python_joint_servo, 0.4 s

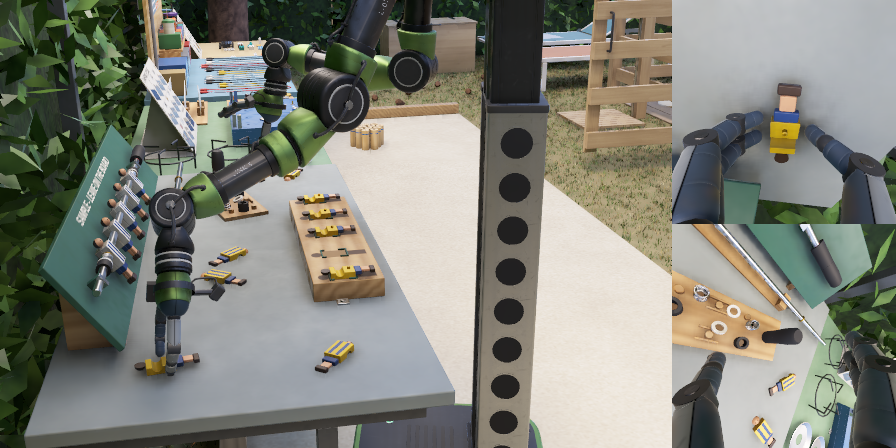R joints 14 -4 105 13 -95 12, 541 -300 996, 70 -12 -71, 60 -45 66, 126, tips 0 -75 146, 12 74 147, -12 74 147. L joints 35 21 48 -45 -60 -79, 478 574 840, 14 6 -99, -38 92 1, 45, tips 0 32 146, 12 -31 147, -12 -31 147. Torso joints 810. Base. Camera 50 1741 1514, 11 -93 -35, -99 -11 -3
right.servo_j([0.242, -0.069, 1.824, 0.234, -1.650, 0.216])
right.gripper.move(0.126)
right.move_thumb(0.000, -0.075, 0.146)
right.move_index(0.012, 0.074, 0.147)
right.move_middle(-0.012, 0.074, 0.147)
left.servo_j([0.608, 0.369, 0.846, -0.777, -1.047, -1.382])
left.gripper.move(0.045)
left.move_thumb(0.000, 0.032, 0.146)
left.move_index(0.012, -0.031, 0.147)
left.move_middle(-0.012, -0.031, 0.147)
torso.move(0.810)
base.move(0.000, 0.000, 0.000)

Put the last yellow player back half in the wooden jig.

left.servo_j([0.607, 0.370, 0.844, -0.778, -1.047, -1.381])
left.gripper.move(0.014)
left.move_thumb(0.000, 0.022, 0.146)
left.move_index(0.012, -0.019, 0.147)
left.move_middle(-0.012, -0.018, 0.147)
